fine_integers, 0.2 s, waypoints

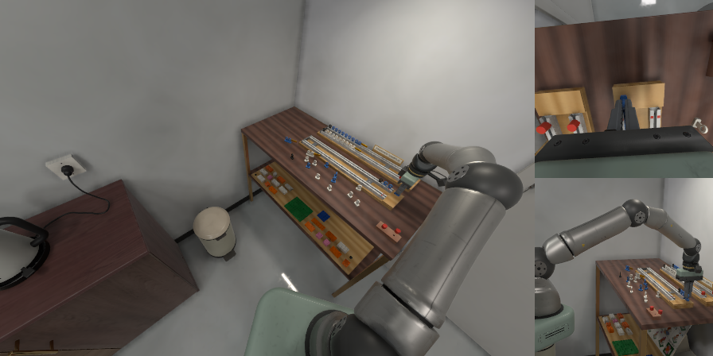R 655 -256 874, 0 0 -100, -81 59 0, 4. Base. Camera 7 171 1544, 63 18 -75, 27 -96 0
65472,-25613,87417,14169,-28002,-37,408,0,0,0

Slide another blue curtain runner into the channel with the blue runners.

66031,-24852,87078,14171,-27996,-45,0,-1,0,0
